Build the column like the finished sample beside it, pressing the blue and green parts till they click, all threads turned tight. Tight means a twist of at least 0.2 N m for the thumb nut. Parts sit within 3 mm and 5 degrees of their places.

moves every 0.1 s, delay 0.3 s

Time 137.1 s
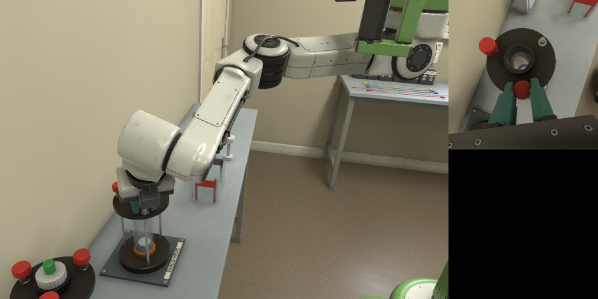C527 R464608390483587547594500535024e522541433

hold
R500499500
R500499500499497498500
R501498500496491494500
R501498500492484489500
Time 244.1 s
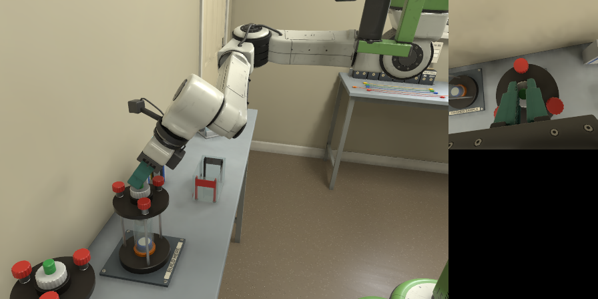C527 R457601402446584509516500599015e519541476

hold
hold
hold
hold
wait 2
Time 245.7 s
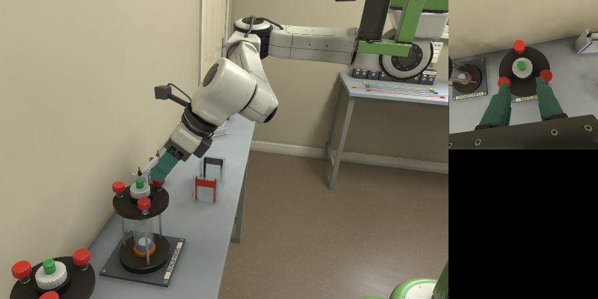C527 R475591399446583509516500599040e519537479

R515493497
R506497499
hold
hold
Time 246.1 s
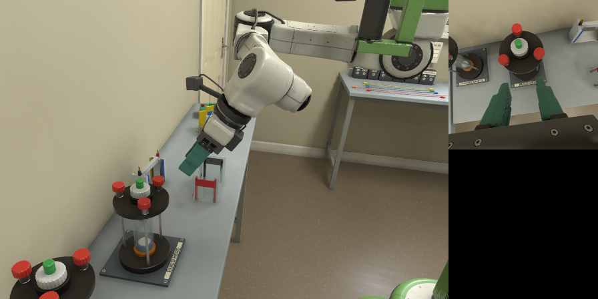C527 R487586397446583509516500599040e519533478

hold
hold
hold
hold
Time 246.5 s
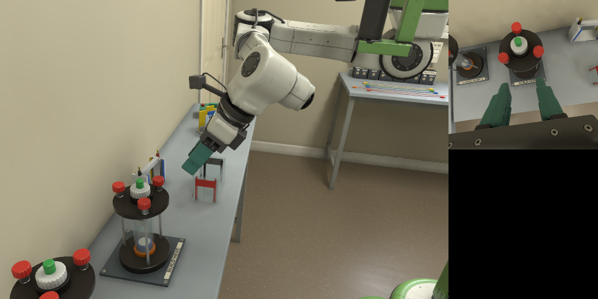C527 R487586397446584509516500599040e519533478

hold
hold
hold
hold
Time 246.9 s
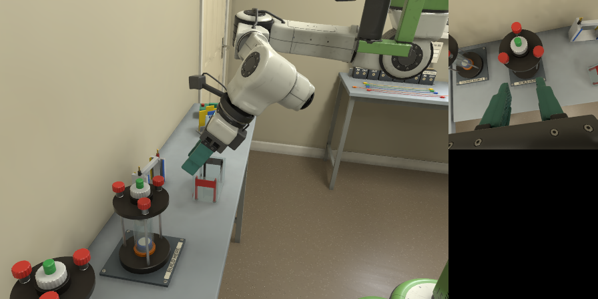C527 R487586397446584509516500599040e519533478

done
